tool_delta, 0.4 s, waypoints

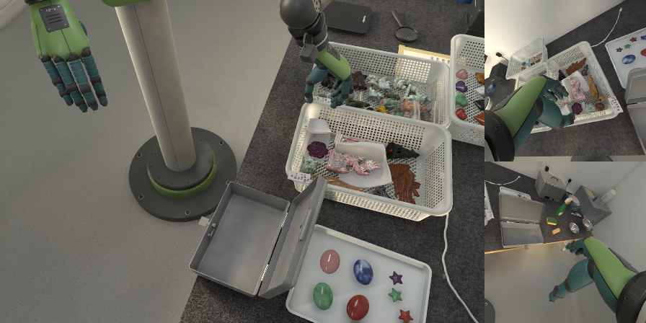R -270 469 486, 0 100 0, 43 0 -90, 96, tips 15 -12 123, 21 106 124, 4 106 125, -13 107 122, -28 104 102. L 178 623 577, -15 98 -9, -99 -15 6, 41, tips 15 -22 124, 21 -76 125, 4 -79 125, -12 -79 122, -27 -81 109. Camera 896, 0 84 55, 100 0 0

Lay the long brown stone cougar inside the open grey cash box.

R500500500 L515471547496508446506t500506500i500498500m500501500r500500500l500500500
